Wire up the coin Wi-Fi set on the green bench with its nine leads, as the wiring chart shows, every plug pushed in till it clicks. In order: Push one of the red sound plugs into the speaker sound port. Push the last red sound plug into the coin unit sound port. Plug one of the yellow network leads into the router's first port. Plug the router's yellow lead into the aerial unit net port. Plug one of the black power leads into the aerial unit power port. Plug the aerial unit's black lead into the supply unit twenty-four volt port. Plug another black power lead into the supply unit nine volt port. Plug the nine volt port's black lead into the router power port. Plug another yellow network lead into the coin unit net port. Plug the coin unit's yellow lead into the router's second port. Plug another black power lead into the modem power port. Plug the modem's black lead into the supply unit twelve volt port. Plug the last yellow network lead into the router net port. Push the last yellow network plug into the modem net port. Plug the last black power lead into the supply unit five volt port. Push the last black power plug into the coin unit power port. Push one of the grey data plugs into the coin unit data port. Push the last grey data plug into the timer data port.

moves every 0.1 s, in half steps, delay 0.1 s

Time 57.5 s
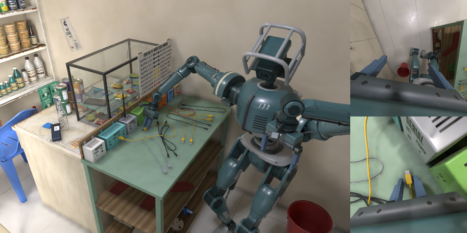C532 R456752615467591474438500579027e531654641 L593661434500600500443500582110e667614426

R500510500
hold
hold
hold
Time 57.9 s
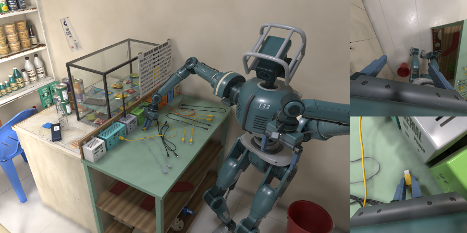C532 R455754615466590474439499579014e530655641 L593661434500600500443500582110e667614426

hold
hold
R503480492500500498500
R503454490500506498500
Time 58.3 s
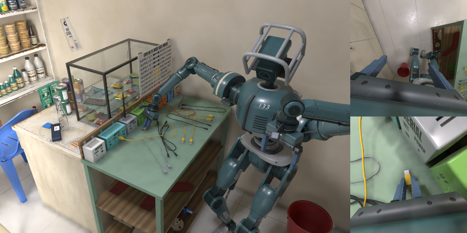C532 R455754615466590474439499579014e530655641 L593661434500600500443500582110e667614426

R501438490500524500500
R502442482500542500500e510452499
R500454476500550500500e499448490
R499470470500550500500
